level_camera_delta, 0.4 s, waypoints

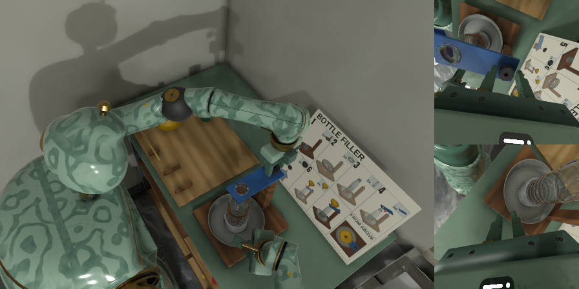R 114 929 308, -26 89 38, 11 -36 93, 20. L 185 771 490, 0 100 0, 79 0 61, 40. Base. Camera 1845, 2 80 59, 100 -2 0

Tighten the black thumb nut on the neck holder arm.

R500500500 L500500500500400500500 B500500500
